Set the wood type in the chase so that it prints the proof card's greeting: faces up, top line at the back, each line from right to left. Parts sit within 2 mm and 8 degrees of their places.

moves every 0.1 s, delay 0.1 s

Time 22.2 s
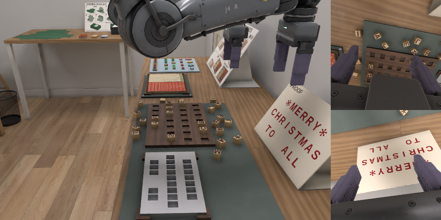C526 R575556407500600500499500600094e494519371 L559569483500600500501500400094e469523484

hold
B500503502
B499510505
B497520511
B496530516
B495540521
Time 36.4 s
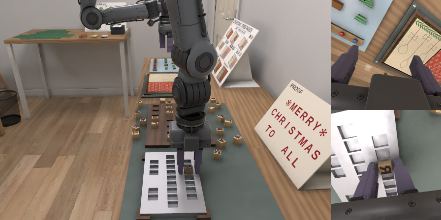C526 R515611388500600500600500501030e500467382 L503584604500600500536500407094e418539574

R500499500
R499491501
R499482503
R496480510
R492482523
R485485538
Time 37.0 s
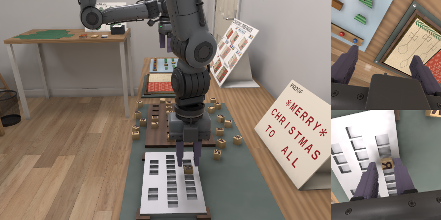C526 R514605390500600500600500501030e497462380 L503584604500600500536500407094e418539574

R481487549
R479491555
R478495557
R478498558e517518510
R479501559e524523515
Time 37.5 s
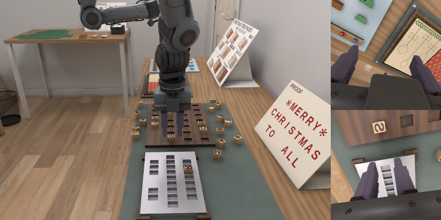C526 R504599416500600500600500501030e497462380 L503584604500600500536500407094e418539574

R480504557e527529520
R479508553e526534524
R482511542
R488513531
R494514517
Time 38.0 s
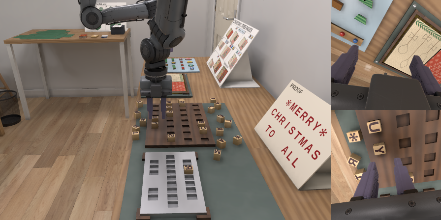C526 R493602446500600500600500501030e510478391 L503584604500600500536500407094e418538574

R498512507500499500500
R499507501
hold
hold
hold
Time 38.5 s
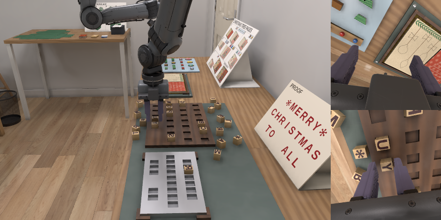C526 R492607450500600500600500502030e513484396 L503584604500600500536500407094e418538574

hold
hold
R501500499
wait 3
R500506500500501500500
R500512499
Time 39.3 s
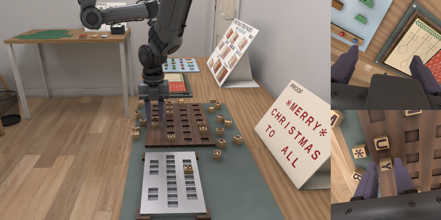C526 R492607450500600500600500501030e513484396 L503584604500600500536500407094e418538574

R500511500
R500507500500500500482
R500504500
hold
hold
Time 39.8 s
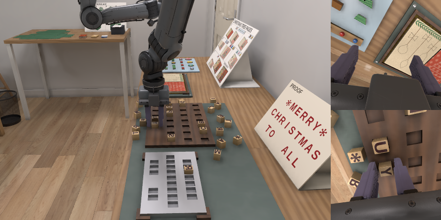C526 R492611450500600500600500501029e513487398 L503584604500600500536500407094e418538574

hold
hold
R500498500
R500489500
R501479499
R503477494
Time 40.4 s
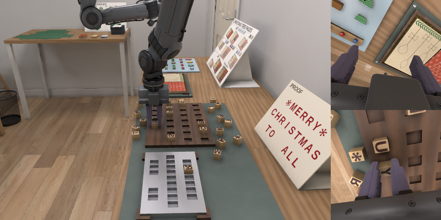C526 R492609450500600500600500501021e513485397 L503584604500600500536500407094e418539574

R505480488
R511483475
R517486461
R521490450
R523494445
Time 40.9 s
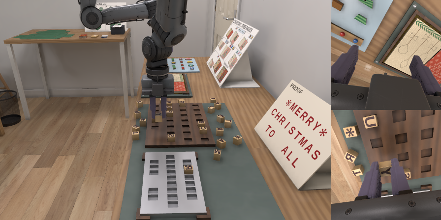C526 R496599439500600500600500501021e506472387 L503584604500600500536500407094e418538573

R523498443
R524500443
R524504445
R522507449
R517509460
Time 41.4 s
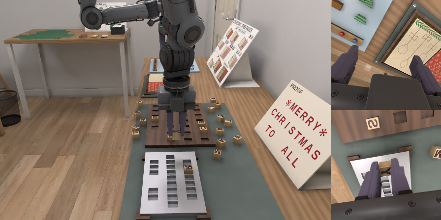C526 R509598408500600500600500501021e495459379 L503584604500600500536500407094e418538573

R512511472
R507512485
R503510493
R500506498
hold
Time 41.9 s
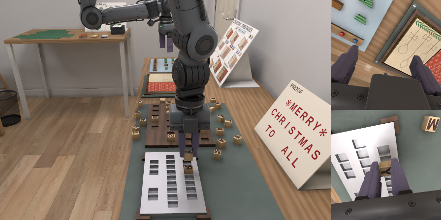C526 R515604394500600500600500501021e497462380 L503584604500600500536500407094e418538574

hold
hold
R500507500
R500513500
R500513501
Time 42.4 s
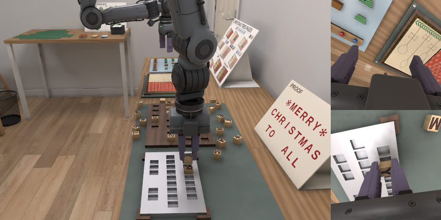C526 R515606394500600500600500501021e498463381 L503584604500600500536500407094e418538574

R500510500
R500508500
R500507500
hold
R500501500
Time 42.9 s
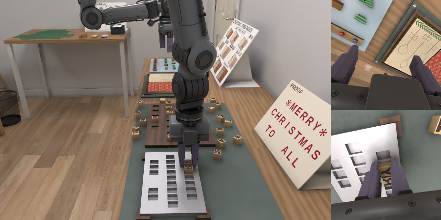C526 R515611395500600500600500501021e501468383 L503584604500600500536500407094e418538574

hold
hold
R500500500500500500510
R500500500500500500509
hold
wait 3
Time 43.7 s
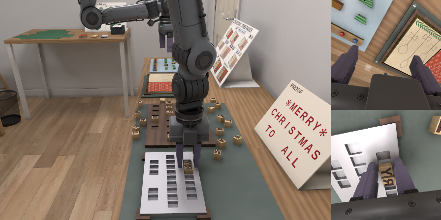C526 R515611395500600500600500501030e501468383 L503584604500600500536500407094e418538574

R500495500
R500487500
R496481504500502500500
R490481513500506500500
R482484525500511500500
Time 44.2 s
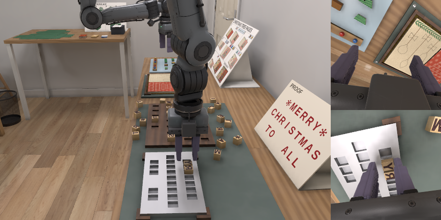C526 R513605396500600500600500498030e498464381 L503584604500600500536500407094e418538574

R473487537500515500500
R467490544500518500500
R465493547500520500500
R463497548500520500500
R464501548500520500500
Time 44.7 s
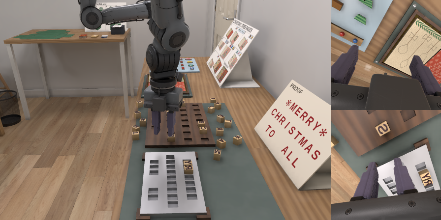C526 R498599418500600499594499467030e496462380 L503584604500600500536500407094e418539574

R464504547501520500500e517527513
R465507546501519500500e519534518
R471510540500517500500e516536519
R477513530500513501500
R486514518500508500500
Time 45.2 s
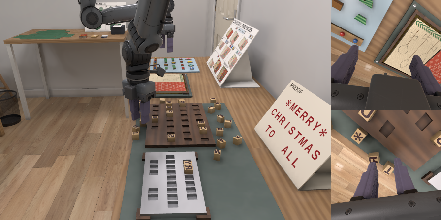C526 R480603442500600500577500436030e504478388 L503584604500600500536500407094e418539574

R494514509
R498510503500501500500
hold
hold
hold
R500500500
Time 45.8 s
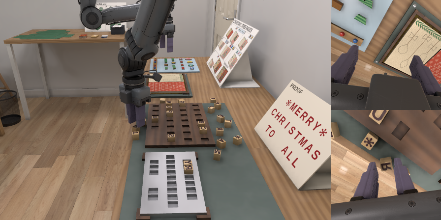C526 R477608446500600500574500432030e507486392 L503584604500600500536500407094e418538574

R500504500
R500509499500499500500
R500511500
R500509500
R500505500500500500482
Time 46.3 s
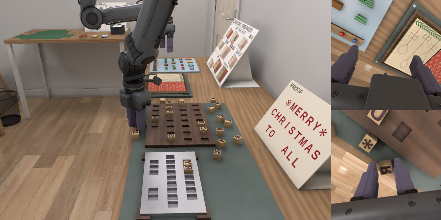C526 R477611446500600500574500433030e507488394 L503584604500600500536500407094e418538574

hold
hold
hold
hold
hold
hold
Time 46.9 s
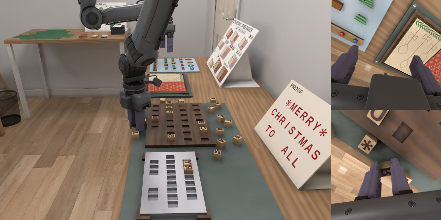C526 R477612446500600500574500433021e507489394 L503584604500600500536500407094e418538574

hold
R500495500
R500484500
R501477498500502500500
R503476494500506500500
R509480486500515500500
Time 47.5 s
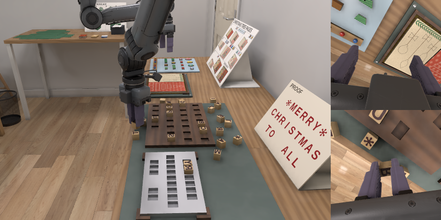C526 R477606445500600500573500432021e506485391 L503584604500600500536500407094e418538574

R516485475500527500500
R521489465501538500500
R524492459501544500500
R526495456500547500500
R527496455500548500500
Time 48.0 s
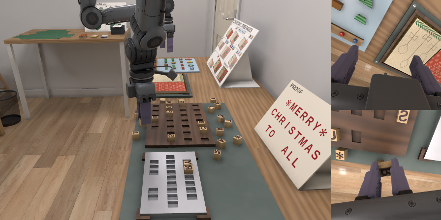C526 R486598430500600500526500403021e499468382 L503584604500600500536500407094e418538573

R527497456500548500500
R527499455500548500500
R528501456500549500500
R527502455500549501500
R526504456500548500500
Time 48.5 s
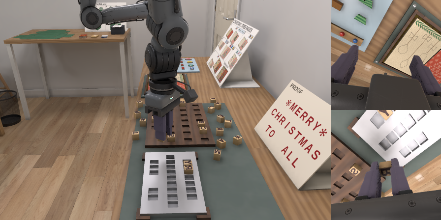C526 R501597405500600500438500421021e493457378 L503584604500600500536500407094e418538574

R525506458499546500500
R523507464499540500500
R518509472500532500500
R511510481500521500500
R505511490500511500500
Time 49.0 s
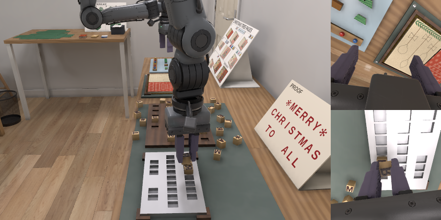C526 R513601384500600500401500489021e494458379 L503584604500600500536500407094e418538574

R502508497
R501504499499501500500
hold
R500500500
hold
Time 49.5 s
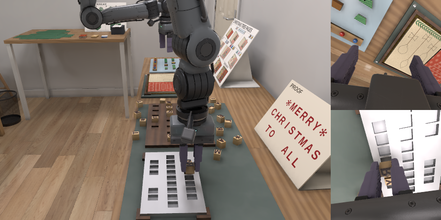C526 R515604381500600500400500499021e496461380 L503584604500600500536500407094e418538574

hold
R500507500
R500513500
R500513500
R500510500
R500508500
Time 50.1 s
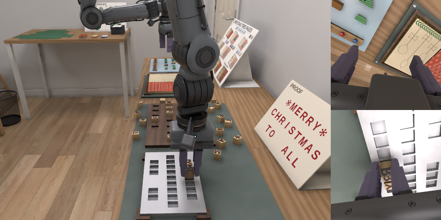C526 R515608382500600500400500499021e498465381 L503584604500600500536500407094e418538574

R500507500
hold
hold
R500501500500500500510
R500501500500500500509
hold
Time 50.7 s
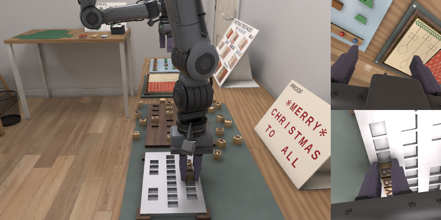C526 R515611381500600500400500499021e499467382 L503584604500600500536500407094e418538574

hold
hold
hold
R500498500
R500491501
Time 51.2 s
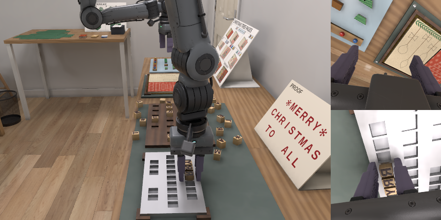C526 R515611381500600500400500499030e499467382 L503584604500600500536500407094e418538574

R501483502500499500500
R505481510500492500500
R510484522501484500500
R516487537501474500500
R520489546500466500500
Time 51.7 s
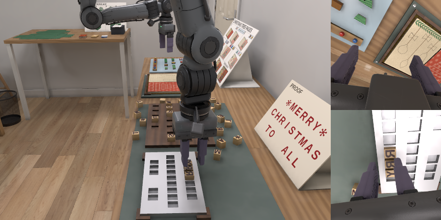C526 R518603388500600500402500482030e496461380 L503584604500600500536500407094e418538574

R523492552500462500500
R524494554500460500500
R524496555500460500500
R524498555500460500500
R524500555500460500500
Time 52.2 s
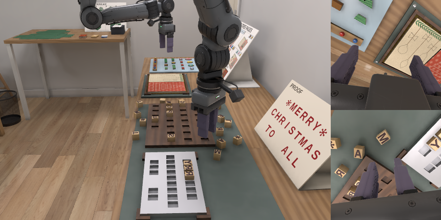C526 R531599417500600500440500420030e502466384 L503584604500600500536500407094e418538574

R524501555500460500500e529520524
R524502555500460500500
R525504554500460500500
R523507553500461500500
R521508550500463500500
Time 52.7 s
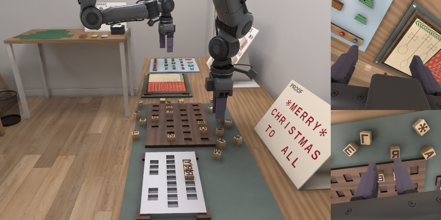C526 R544601447500600500513500401030e518478397 L503584604500600500536500407094e418538574

R517510540500470500500
R512512528500479500500
R506513515500489500500
R503512506500496499500
R501507501
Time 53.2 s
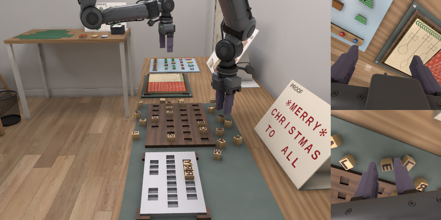C526 R552607464500600500552500415030e528486413 L503584604500600500536500407094e418538574

R500502501500499500500
hold
R500500500
R500501499
R500506499500501500500
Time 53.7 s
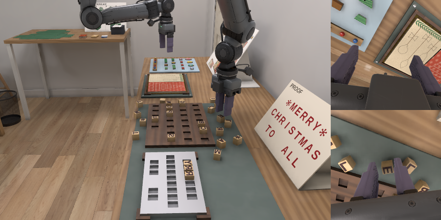C526 R552608464500600500553500415030e529487415 L503584604500600500536500407094e418538574

R500511500
R499510500
R500507500500500500482
hold
R500501501
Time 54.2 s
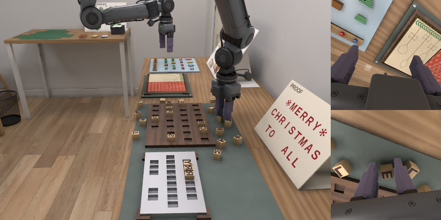C526 R552612464500600500553500415030e528490416 L503584604500600500536500407094e418538574

R500500500
hold
hold
R500498500
R500489500
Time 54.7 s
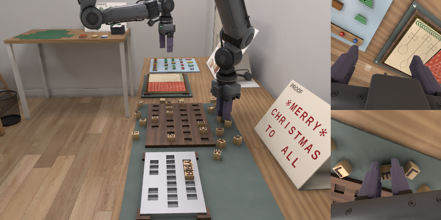C526 R552612464500600500553500415021e528490417 L503584604500600500536500407094e418538574

R500480499e502486492
R499477496500503500500
R496479491500507500500
R491484478500515500500
R486487464500523500500
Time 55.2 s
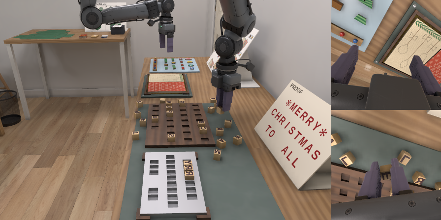C526 R550602461500600500546500411021e528484411 L503584604500600500536500407094e418538574

R481491452500531501500
R478493447500536501500
R478495445500537500500
R478497444500537500500
R478498444500538500500
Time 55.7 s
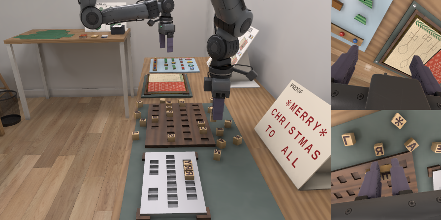C526 R539598433500600500484500401021e513474392 L503584604500600500536500407094e418538573

R478498444500538500500
R477499444500538500500
R477501444500538500500
R478503444500537500500
R478504444500537499500
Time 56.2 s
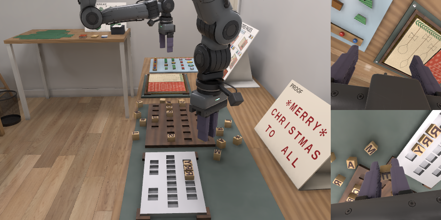C526 R527597403499600500422500437021e499462381 L503584604500600500536500407094e418538573

R479505446500536499500
R480506450500533500500
R485508461500526500500
R489509473500519500500
R493510485500511500500
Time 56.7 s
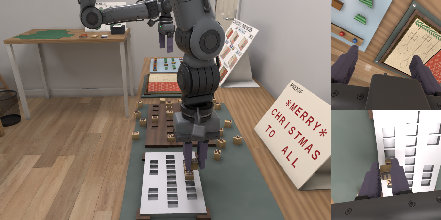C526 R516601377500600500400500492021e494458379 L503584604500600500536500407094e418538573

R497509494500505500500
R499506498
hold
hold
hold
hold
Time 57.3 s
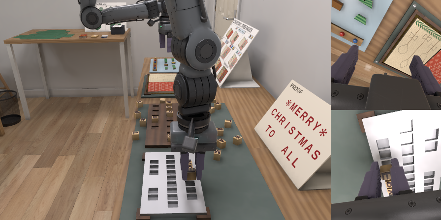C526 R515604374500600500400500499021e496461380 L503584604500600500536500407094e418538574

R500507500
R499513500
R499513501
R500510500
R500508499
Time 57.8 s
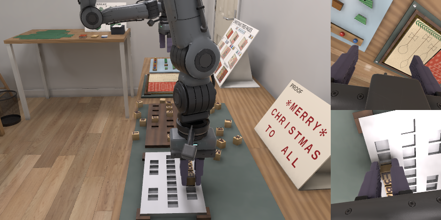C526 R515609374500600501400500499021e497465381 L503584604500600500536500407094e418538574

R500507500
hold
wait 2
R500500500500500500510
R500500500500500500509
hold
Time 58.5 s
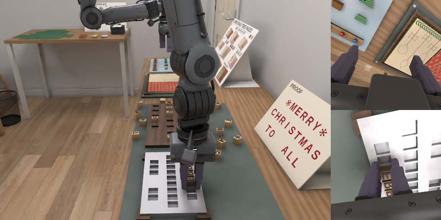C526 R515611374500600500400500499021e498468382 L503584604500600500536500407094e418538574

hold
R500499500
R500490500
R502480503500497500500
R508477511500487500500
